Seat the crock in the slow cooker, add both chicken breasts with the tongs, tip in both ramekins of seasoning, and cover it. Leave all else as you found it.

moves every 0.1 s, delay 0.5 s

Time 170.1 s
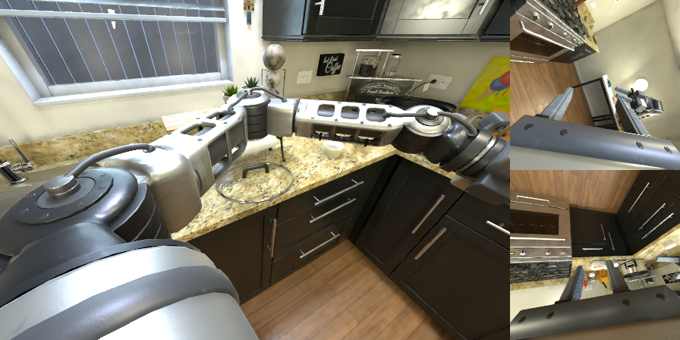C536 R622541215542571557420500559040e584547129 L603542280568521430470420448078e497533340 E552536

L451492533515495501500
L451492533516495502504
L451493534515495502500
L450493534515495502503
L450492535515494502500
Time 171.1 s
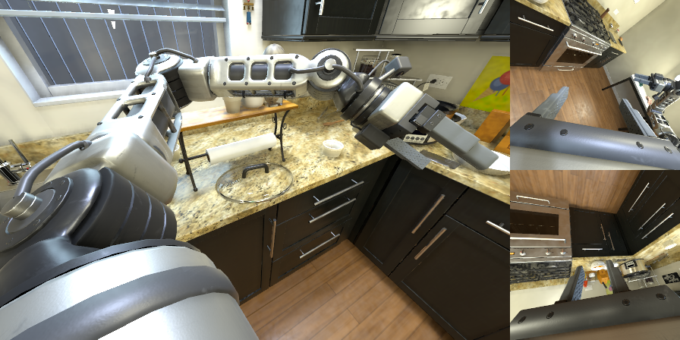C536 R622541215542571557419500559040e584547129 L567536304575545453482445418093e455518344 E552536

L449491535515494502500
L449492535514494501500
L448493533513493500500e477530480
L447495531511491499503e480533479
L445497529509490498500e484533478
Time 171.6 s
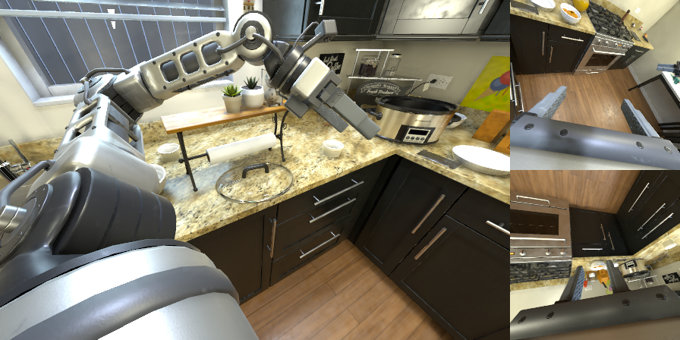C536 R622541215542571557419500559040e584547129 L541532323578557475492470405100e431527336 E552536

L444498527507489497500e485533476
L444500525505488495500e488534474
L443501524503487494500e490532473
L442502524502486494500e492528474
L443503524501485495500e495523478
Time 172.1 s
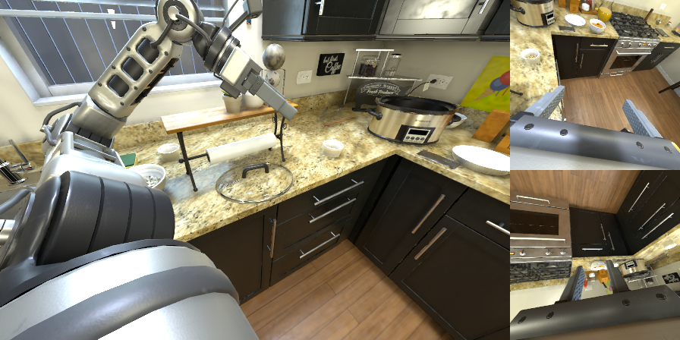C536 R622541215542571557419500559040e584547129 L513528341580560501505494400106e417542326 E552536

L443503526501483496500e496517481
L443502528501483497500e497511485
L444502530500482498500e497505489
L445502532500481499500e496501492
L445502533500480501500e496497496
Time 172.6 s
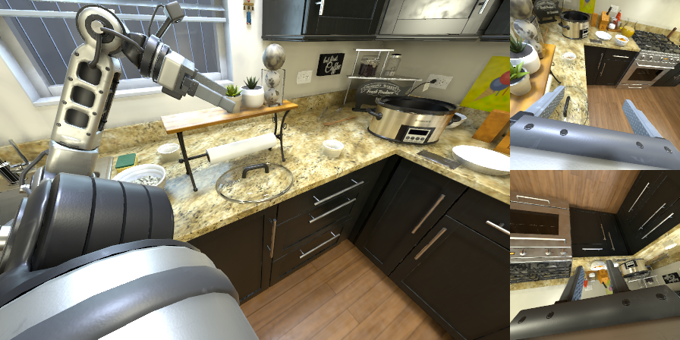C536 R622541215542571557419500559040e584547129 L483528354582551524528500404106e410560311 E552536

L445502534499479501500e496494499
L445501535499479501500e495491500
L444501535499478502500e496489502
L445502535499478502500e497489503
L446505535499479501500e497489504
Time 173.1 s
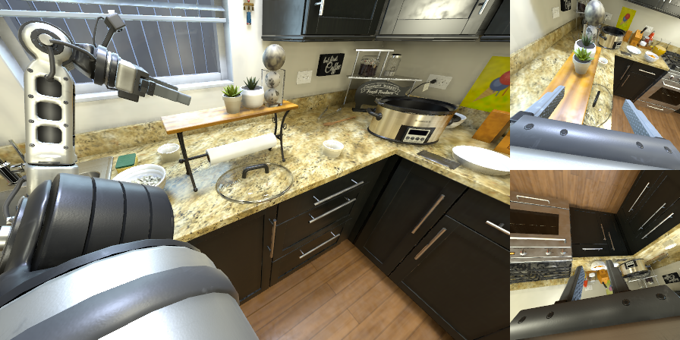C536 R622541215542571557419500559040e584547129 L453530369573546550557499418106e409566304 E552536

L447512535498479501500e498491503
L450520534497479502500e499493503
L459532532496481503500e500498501
L467542529496483502500e501504499
L478550524495486502500e502508497
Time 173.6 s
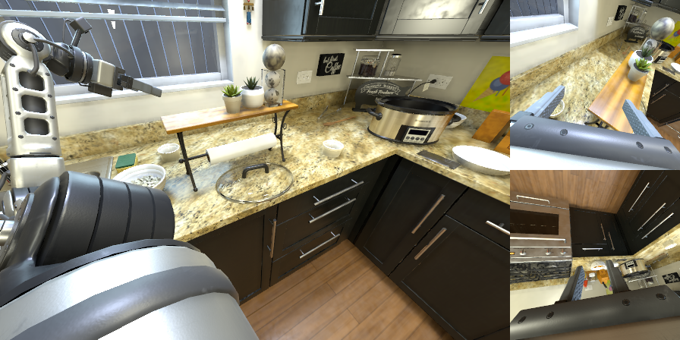C536 R622541215542571557420500559040e584547129 L423531387548549573584499445106e407561304 E552536

L488555519494490502500e502509497
L496557515494493502500e503511496
L500555511495494501500e504513496
L502543508496496501500e504510499
L502529505497498501500
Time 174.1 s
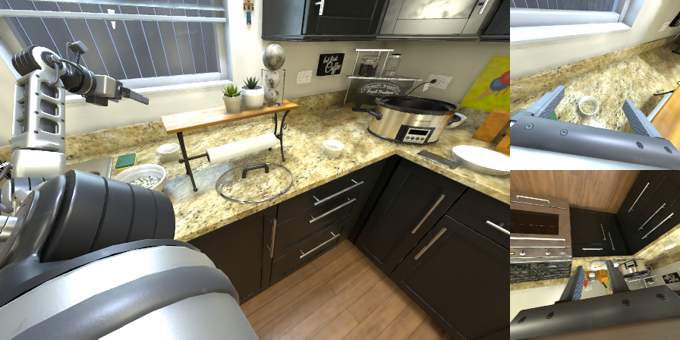C536 R622541215542571557419500559040e584547129 L399545404519555581597499478106e406559305 E552536

L501515502498499500500
hold
hold
hold
hold
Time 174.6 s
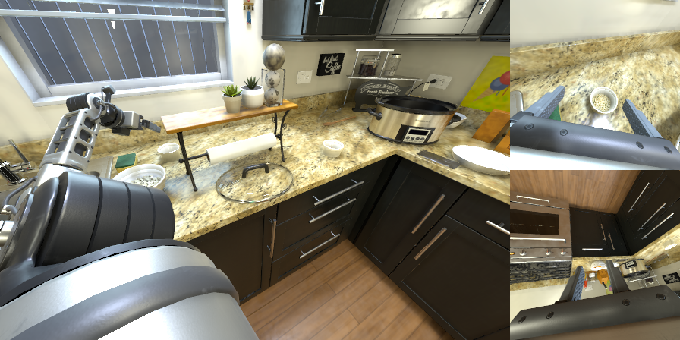C536 R622541215542571557419500559040e584547129 L396573412507563577600500491106e408564304 E552536

L509510502500501500500
L517522504500502500500
L522532507500502500500e507513499
L522536509500502500500e510514502
L517535514e510509507
L510531518500501500500e510503513
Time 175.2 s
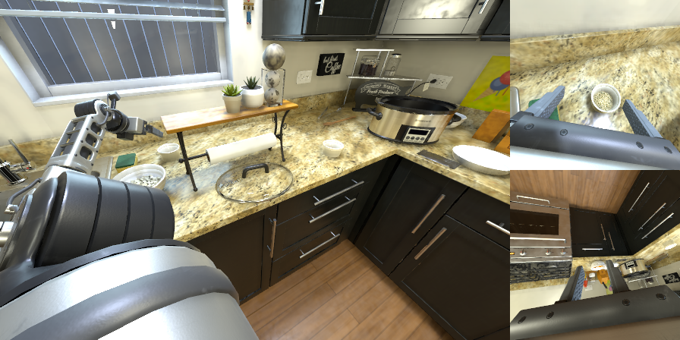C536 R622541215542571557419500559040e584547129 L396577412506564576600500492106e408565304 E552536

L506525520e511500517
L503522518
L502517514e506494513
L501512510e502492509
L500506505e500494505
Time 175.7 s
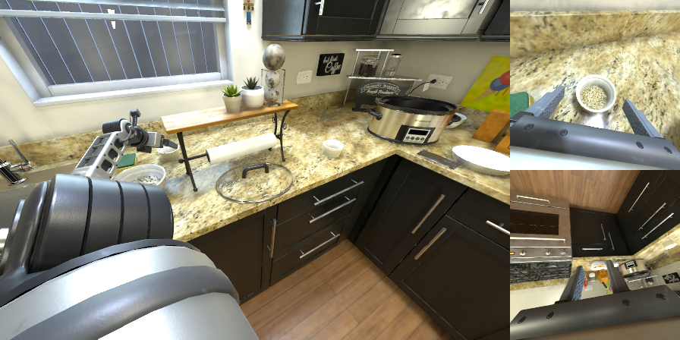C536 R622541215542571557420500559040e584547129 L406593417509564576599500489106e412570305 E552536

hold
L499500500
L500500500500500500466
hold
hold
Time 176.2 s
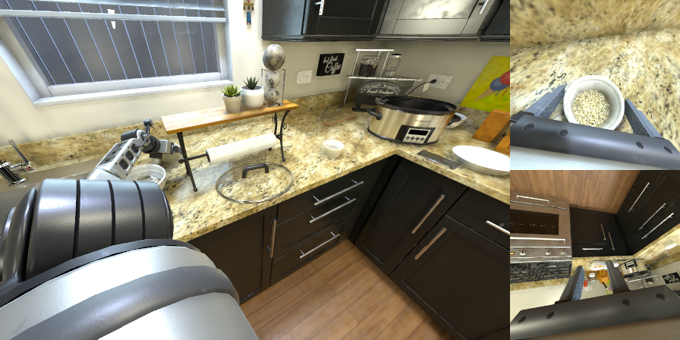C536 R622541215542571557419500559040e584547129 L408604426509564576599500488106e416568313 E552536

hold
hold
hold
L499485499
L498470497500502500500
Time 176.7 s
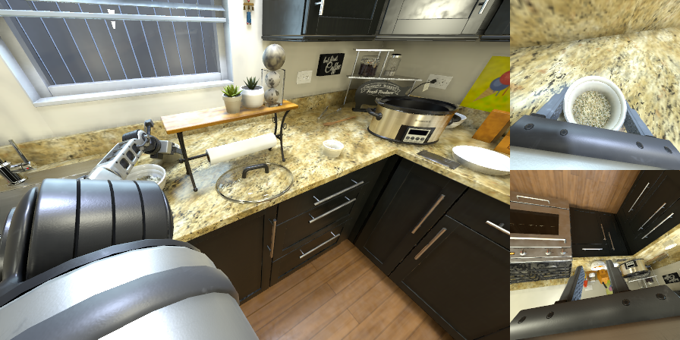C536 R622541215542571557419500559040e584547129 L408604426509564576599500488086e416568313 E552536

L493457491501507500500
L487454483500511500500e489490493
L484451477500513500500e490490493
L485448474500513500500e490487494
L489445474500510500500e490485493
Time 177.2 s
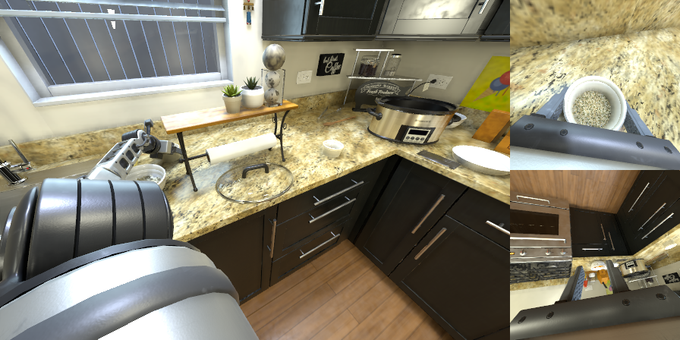C536 R622541215542571557419500559040e584547129 L408603426509565576599500489086e415567313 E552536

L495444475500506500500e490485495
L499443475500503500500e492487495
L501443475500503500500e494486497
L508445473500505500500e496487500
L516448471500507500500
